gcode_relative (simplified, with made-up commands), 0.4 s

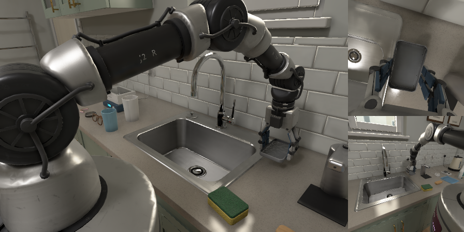R 430 -526 920, 7 -7 -99, -69 -72 0, 80. Camera -234 -220 1330, 92 7 -39, 5 -100 -4

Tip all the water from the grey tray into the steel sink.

G91 G1 X3.7 Y27.4 Z3.2 A-1.2 B0.2 C5.3 S69.8
